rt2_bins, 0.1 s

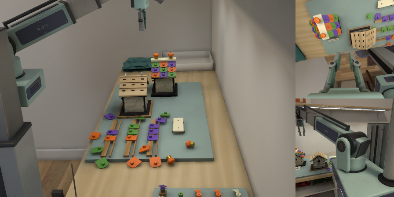R 374 -558 383, 0 0 -100, -99 17 0, 24. Base. Camera -1458 -717 730, 93 8 -36, 6 -100 -5

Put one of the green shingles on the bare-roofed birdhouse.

0 115 129 120 128 128 140 191 128 128 128
